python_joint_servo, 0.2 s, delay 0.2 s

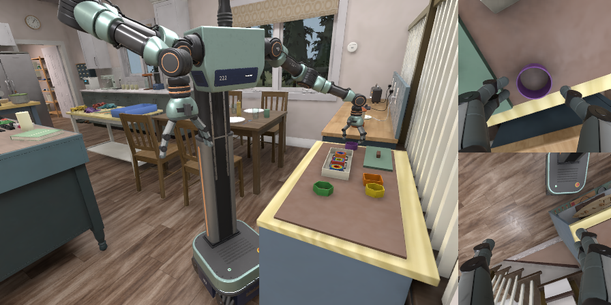R joints -19 111 130 -87 62 133, 363 -368 309, 0 0 -100, 0 100 0, 126, tips 0 -75 146, 12 74 147, -12 74 147. L joints -5 61 47 71 -67 -41, 289 727 69, 0 0 -100, -100 1 0, 82, tips 0 51 146, 12 -49 147, -12 -49 146. Torso joints 842. Base. Camera 968 -616 534, -78 51 -36, 56 82 -5
right.servo_j([-0.334, 1.943, 2.269, -1.510, 1.079, 2.317])
right.gripper.move(0.126)
right.move_thumb(0.000, -0.075, 0.146)
right.move_index(0.012, 0.074, 0.147)
right.move_middle(-0.012, 0.074, 0.147)
left.servo_j([-0.082, 1.069, 0.822, 1.244, -1.174, -0.713])
left.gripper.move(0.082)
left.move_thumb(0.000, 0.051, 0.146)
left.move_index(0.012, -0.049, 0.147)
left.move_middle(-0.012, -0.049, 0.146)
torso.move(0.842)
base.move(0.000, 0.000, 0.000)

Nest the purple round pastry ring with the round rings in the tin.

right.servo_j([-0.337, 1.948, 2.268, -1.507, 1.074, 2.316])
left.servo_j([0.014, 1.007, 0.718, 1.163, -1.165, -0.775])
left.gripper.move(0.064)
left.move_thumb(0.000, 0.039, 0.146)
left.move_index(0.012, -0.037, 0.147)
left.move_middle(-0.012, -0.037, 0.146)
